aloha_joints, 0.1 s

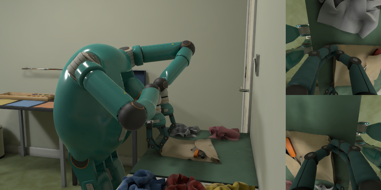R joints 58 45 -67 136 57 -100 -83, 284 -108 852, 13 -1 -99, -99 0 -13, 0, tips 0 -6 146, 12 3 147, -12 4 148. L joints 101 43 -110 136 -117 63 120, 281 92 853, 15 -1 -99, 99 0 15, 0, tips 0 4 145, 12 3 144, -12 -7 148. Torso joints 486. Base. Camera 572 -1354 1299, -27 95 -17, 96 27 -1
[1.762, 0.749, -1.914, 2.373, -2.040, 1.102, 2.095, 0.00, 0.000, 0.004, 0.145, 0.012, 0.003, 0.144, -0.012, -0.007, 0.148, 1.015, 0.777, -1.168, 2.373, 0.993, -1.748, -1.455, 0.00, 0.000, -0.006, 0.146, 0.012, 0.003, 0.147, -0.012, 0.004, 0.148, 0.486, 0.000, 0.000, 0.000]

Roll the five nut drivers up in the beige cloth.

[1.781, 0.740, -1.923, 2.395, -2.075, 1.121, 2.141, 0.00, 0.000, -0.017, 0.132, 0.012, 0.015, 0.137, -0.012, 0.014, 0.137, 1.023, 0.774, -1.180, 2.401, 0.951, -1.769, -1.428, 0.00, 0.000, 0.015, 0.133, 0.012, -0.014, 0.138, -0.012, -0.016, 0.138, 0.486, 0.000, 0.000, 0.000]
